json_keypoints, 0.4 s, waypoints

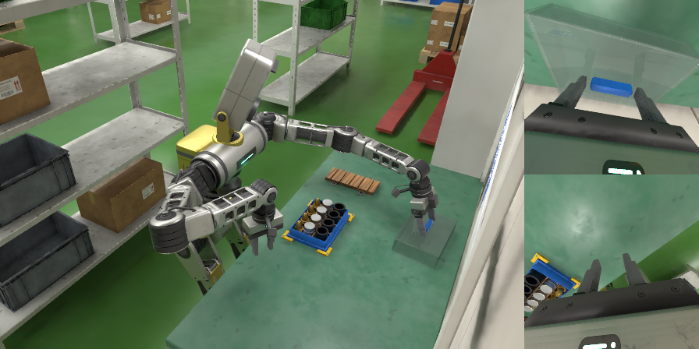R 291 -200 142, 0 0 -100, -51 -86 0, 40. L 687 247 77, 37 -3 -93, 9 100 0, 86. Base. Camera 758 -1018 1059, -41 71 -57, 86 51 1
{"right": {"points": [290.3, -199.5, 262.0, 306.1, -173.7, 142.0, 275.5, -225.6, 142.0]}, "left": {"points": [642.5, 251.2, 188.7, 691.6, 300.0, 77.3, 682.0, 194.7, 77.2]}, "base": [0.0, 0.0, 0.000]}

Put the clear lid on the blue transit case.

{"left": {"points": [642.5, 251.2, 188.7, 690.4, 286.9, 77.3, 683.2, 207.8, 77.2]}, "base": [-0.1, 0.0, 0.000]}
